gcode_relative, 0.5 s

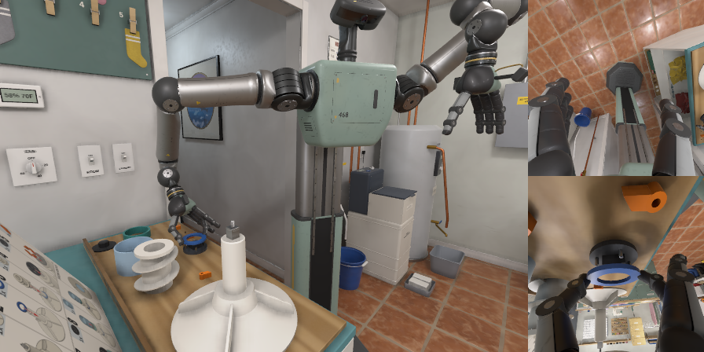R 29 -549 58, 52 31 -79, -48 88 3, 68, tips 0 -47 145, 23 84 143, 0 39 146, -23 87 141. L 382 152 412, 0 0 -100, 0 -100 0, 126, tips 0 76 145, 23 -74 147, 0 -74 147, -23 -74 147. Base. Camera 856 -541 425, -94 28 -20, 28 96 -1

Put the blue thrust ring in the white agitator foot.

T1 G91 G1 X-0.3 Y-0.1 Z2.7 A0.0 B0.0 C0.0 S53.5
